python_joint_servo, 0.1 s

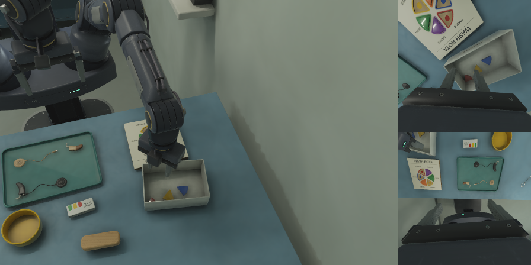R joints -45 34 -9 60 -11 98 37, 446 15 291, 0 0 -100, 0 -100 0, 110. L joints -10 55 -14 44 -5 80 130, 653 195 90, 3 -6 -100, 79 61 -1, 43. Torso joints 431. Camera 1037 27 888, -46 33 -82, 44 89 11
right.servo_j([-0.786, 0.601, -0.157, 1.045, -0.192, 1.713, 0.640])
right.gripper.move(0.110)
left.servo_j([-0.173, 0.967, -0.249, 0.773, -0.092, 1.390, 2.270])
left.gripper.move(0.043)
torso.move(0.431)

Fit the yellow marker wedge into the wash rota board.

right.servo_j([-0.786, 0.601, -0.157, 1.045, -0.192, 1.714, 0.640])
left.servo_j([-0.130, 1.141, -0.275, 0.439, -0.041, 1.505, 2.465])
